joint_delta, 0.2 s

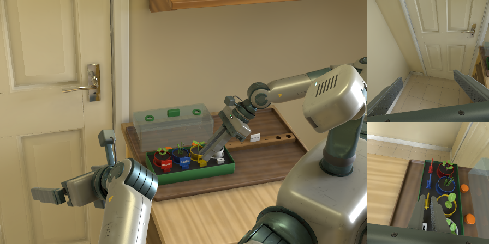R joints 83 76 -101 115 -85 37 -21, 573 -326 82, 38 51 -77, 80 -59 0, 15. L joints 17 103 19 144 83 -60 -130, 483 344 442, 82 -18 -54, -25 -97 -6, 128. Torso joints 720. Base. Camera -250 1006 1248, 47 -69 -56, -81 -59 5

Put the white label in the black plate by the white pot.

R516508512509511523504500 L501499500500500499500500 B500500500
